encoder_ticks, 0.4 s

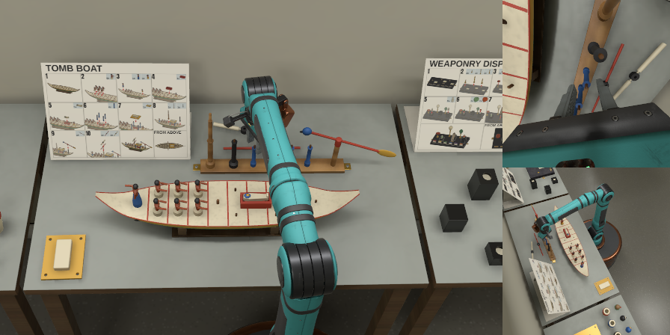R joints 2 -5 103 0 81 68, 607 -23 115, 0 0 -100, 94 33 0, 38. Camera -588 331 1696, 57 -17 -81, -22 -97 5
2075,1992,3223,2047,2972,2823,38

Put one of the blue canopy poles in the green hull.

2075,1997,3262,2047,2928,2824,38
